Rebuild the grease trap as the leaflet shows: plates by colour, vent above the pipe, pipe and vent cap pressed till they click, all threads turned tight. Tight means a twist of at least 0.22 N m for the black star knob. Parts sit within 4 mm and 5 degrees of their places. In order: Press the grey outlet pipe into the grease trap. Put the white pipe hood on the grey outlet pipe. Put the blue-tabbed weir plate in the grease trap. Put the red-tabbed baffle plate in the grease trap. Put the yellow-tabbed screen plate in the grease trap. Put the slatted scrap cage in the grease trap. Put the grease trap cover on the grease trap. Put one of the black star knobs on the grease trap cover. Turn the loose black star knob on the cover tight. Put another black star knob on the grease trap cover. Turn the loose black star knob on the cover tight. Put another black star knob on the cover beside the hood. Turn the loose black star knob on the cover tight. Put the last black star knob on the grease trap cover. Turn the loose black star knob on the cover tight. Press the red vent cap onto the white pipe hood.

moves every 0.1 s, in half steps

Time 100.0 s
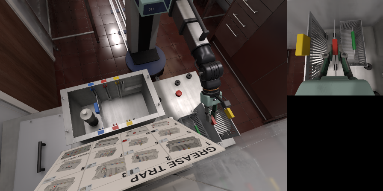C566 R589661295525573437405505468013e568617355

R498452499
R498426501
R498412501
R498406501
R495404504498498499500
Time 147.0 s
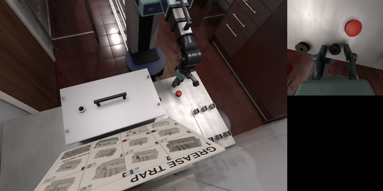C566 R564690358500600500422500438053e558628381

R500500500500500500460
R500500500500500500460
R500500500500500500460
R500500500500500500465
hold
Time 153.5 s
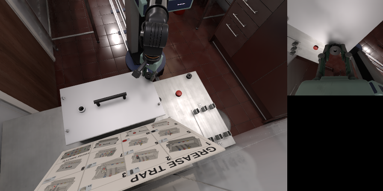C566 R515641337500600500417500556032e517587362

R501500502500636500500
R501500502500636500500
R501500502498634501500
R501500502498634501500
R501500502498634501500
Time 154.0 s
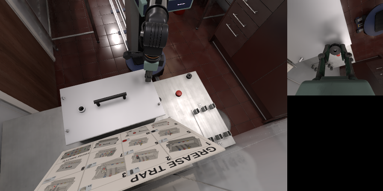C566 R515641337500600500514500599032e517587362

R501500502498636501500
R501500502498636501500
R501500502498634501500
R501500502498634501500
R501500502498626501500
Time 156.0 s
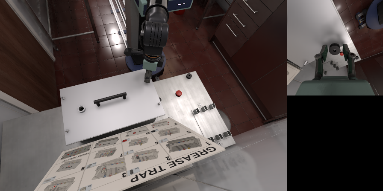C566 R515641338500600500511500599046e517587363

R500500500500372500500
R500500500500372500500
R500500500500372500500
R500500500500372500500
R500500500500372500500
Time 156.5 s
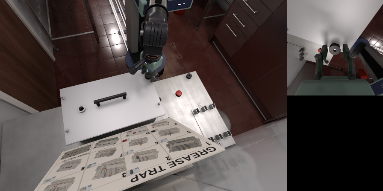C566 R515641338500600500424500565046e517587363

R500500500500372500500
R500500500501372502500
R500500500501372502500
R500500500501372502500
R500500500500372500500
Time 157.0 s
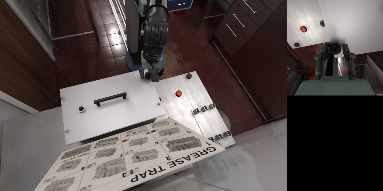C566 R515641338500600500403500475046e517587363

R500500500500372500500
R500500500500372500500
R500500500500372500500
R500500500500372500500
R500500500501372502500
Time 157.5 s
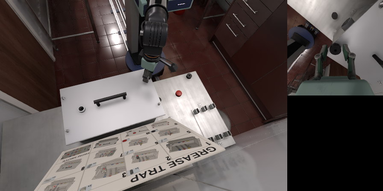C566 R515641338500600500465500406046e517587363

R500500500501372502500
R500500500500372500500
R500500500500372500500
R500500500500372500500
R500500500500378500500
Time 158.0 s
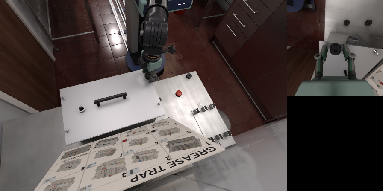C566 R515641338500600500549500413046e517587363

R500500500500416500500
R499502498500466500460
R500502500500532500460
R500502500500584500460
R500500500500616500467
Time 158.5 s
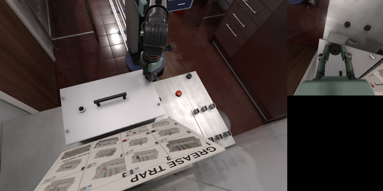C566 R515641337500600500554500416032e517587362

R500500500500628500500
R500500500500630500500
R500500500500630500500
R500500500500630500500
R500500500500630500500
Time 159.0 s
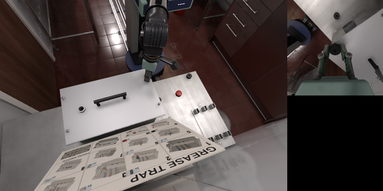C566 R515641337500600500461500408032e517587362

R500500500500630500500
R501500502500630500500
R501500502500628500500
R501500502500628500500
R501500502500630500500
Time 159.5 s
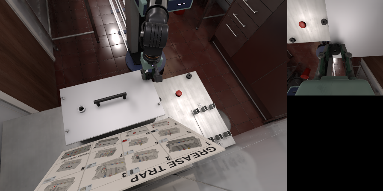C566 R515641337500600500404500471032e517587362

R501500502500630500500
R501500502500630500500
R501500502500630500500
R501500502500630500500
R501498502500630500500
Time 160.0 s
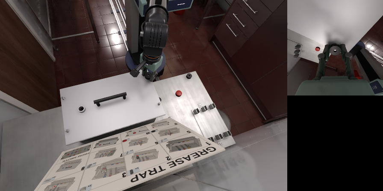C566 R515641337500600500423500563032e517587362

R501498502500630500500
R501498502500630500500
R501498502498630501500
R501498502498630501500
R501498502500630500500
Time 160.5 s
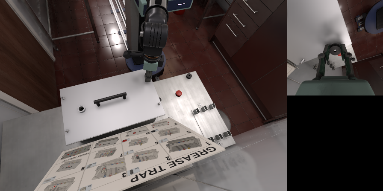C566 R515641337500600500519500598032e517587362

R501498502500630500500
R500498500500630500500
R500498500500630500500
R500498500500630500500
R500498500498622501500
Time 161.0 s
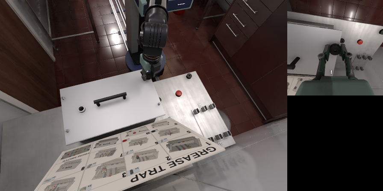C566 R515641337500600500592500539032e517587362

R500498500500586500500
R500498500500544500500
hold
hold
hold
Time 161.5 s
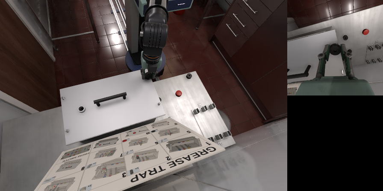C566 R515641338500600500599500512032e517587362

hold
hold
R500496500
hold
hold
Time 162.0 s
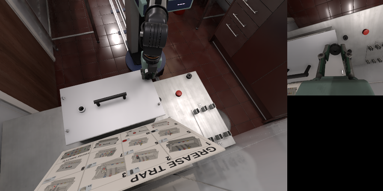C566 R515641338500600500599500512032e517587362

R500496500500492500514
R500496500500478500500
R500496500500442500500
R500496500500408500500
R500498500500384500500
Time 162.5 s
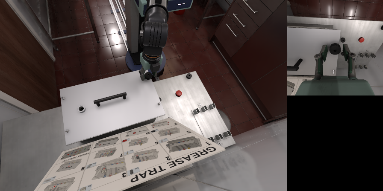C566 R515641337500600500588500548046e517587362

R500500500500376500500
R500500500500372500500
R500500500500372500500
R500500500500372500500
R500500500500372500500
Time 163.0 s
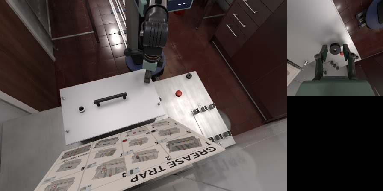C566 R515640337500600500511500599046e517587362

R500500500500372500500
R500500500500372500500
R500500500500372500500
R500500500500372500500
R500500500500372500500
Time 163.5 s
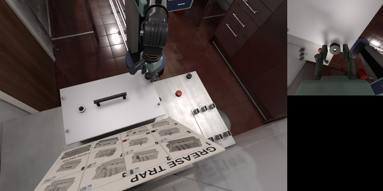C566 R515640337500600500425500566046e517587362

R500500500500372500500
R500500500500372500500
R500500500500372500500
R500500500500372500500
R500500500500372500500
